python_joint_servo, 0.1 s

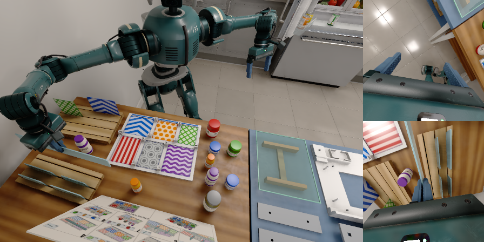R joints 127 96 -109 88 -95 108 -53, 323 -602 158, 0 0 -100, 70 -72 0, 2. L joints 95 79 -72 135 92 -95 57, 356 292 185, 30 0 -95, 1 -100 0, 110. Torso joints 364. Base. Camera 790 -417 710, -52 34 -78, 51 86 3
right.servo_j([2.224, 1.680, -1.903, 1.532, -1.654, 1.880, -0.919])
right.gripper.move(0.002)
left.servo_j([1.653, 1.371, -1.264, 2.361, 1.605, -1.667, 0.990])
left.gripper.move(0.110)
torso.move(0.364)
base.move(0.000, 0.000, 0.000)

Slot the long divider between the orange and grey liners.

right.servo_j([2.198, 1.667, -1.883, 1.696, -1.588, 1.886, -0.744])
right.gripper.move(0.000)
